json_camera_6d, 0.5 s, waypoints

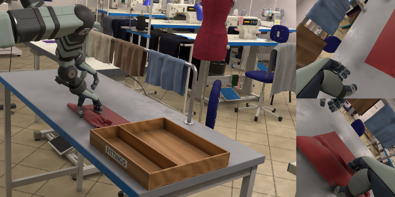R -235 60 1486, -10 95 29, 80 -10 59, 44, tips 12 12 105, 17 69 105, 4 69 105, -11 74 102. L -259 -49 1672, -8 95 29, -92 4 -39, 26, tips 13 -20 104, 18 -58 105, 3 -59 105, -11 -59 102. Base. Camera 1354, 9 -95 -30
{"right": {"position": [-0.235, 0.060, 1.486], "rotation": [-0.585, -0.296, 0.755, 0.805, -0.096, 0.586], "gripper": 0.044, "thumb": [0.012, 0.012, 0.105], "index": [0.017, 0.069, 0.105], "middle": [0.004, 0.069, 0.105], "ring": [-0.011, 0.074, 0.102]}, "left": {"position": [-0.259, -0.049, 1.672], "rotation": [0.384, 0.301, -0.873, -0.919, 0.039, -0.391], "gripper": 0.026, "thumb": [0.013, -0.020, 0.104], "index": [0.018, -0.058, 0.105], "middle": [0.003, -0.059, 0.105], "ring": [-0.011, -0.059, 0.102]}, "base": [0.000, 0.000, 0.000]}

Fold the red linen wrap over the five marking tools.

{"right": {"position": [-0.235, 0.060, 1.486], "rotation": [-0.585, -0.296, 0.755, 0.805, -0.095, 0.586], "gripper": 0.042, "thumb": [0.012, 0.013, 0.105], "index": [0.017, 0.068, 0.105], "middle": [0.003, 0.069, 0.105], "ring": [-0.011, 0.074, 0.102]}, "left": {"position": [-0.215, -0.017, 1.622], "rotation": [0.405, 0.299, -0.864, -0.911, 0.058, -0.408], "gripper": 0.025, "thumb": [0.013, -0.020, 0.105], "index": [0.019, -0.058, 0.105], "middle": [0.003, -0.058, 0.105], "ring": [-0.011, -0.059, 0.102]}, "base": [0.000, 0.000, 0.000]}
